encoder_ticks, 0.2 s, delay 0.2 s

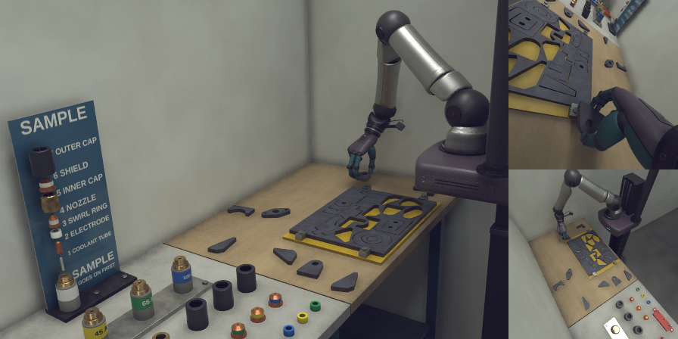R joints 22 54 -20 98 -118 -63 28, 445 -161 61, 0 0 -100, 35 94 0, 52, tips 15 13 124, 24 80 125, 7 80 126, -10 43 56, -22 42 51. Torso joints 788. Base. Camera -361 1495 723, 58 -75 -33, -80 -59 -6
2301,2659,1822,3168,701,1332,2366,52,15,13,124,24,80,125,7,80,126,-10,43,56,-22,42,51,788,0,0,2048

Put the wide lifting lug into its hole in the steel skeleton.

2267,2605,1813,3314,532,1336,2135,37,17,43,118,23,66,123,6,63,121,-10,43,56,-21,41,51,788,0,0,2048
